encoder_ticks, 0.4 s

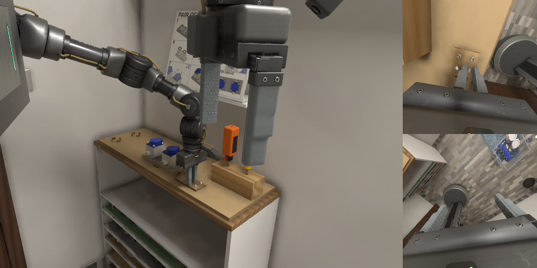R joints -28 136 36 114 -71 35 145, 441 -396 467, 0 0 -100, 0 -100 0, 110. L joints 72 16 -103 55 -66 -4 67, 598 212 40, 0 0 -100, -89 -46 0, 14. Torso joints 918. Base. Camera 316 -661 570, 32 88 -35, 95 -32 5
1734,3591,2461,3347,1238,2448,3701,110,2870,2229,878,2672,1302,2001,2814,14,918,0,0,2048

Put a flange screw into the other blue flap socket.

1734,3590,2461,3347,1238,2448,3701,110,2874,2232,880,2680,1297,1999,2818,0,918,0,0,2048
